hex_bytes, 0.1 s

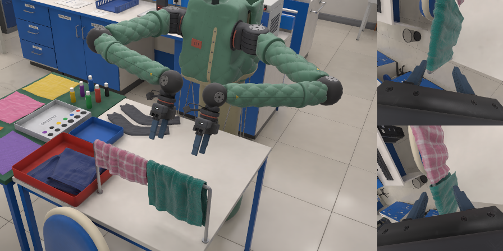R -85 890 1251, -24 88 -40, 43 47 77, 58. L 72 891 1164, -23 88 -41, 43 47 77, 59. Base. Camera 1242, 2 56 83, 100 -4 0

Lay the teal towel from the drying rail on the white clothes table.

74B7A982881E7FB7F677E7577AB827812808800764800800800
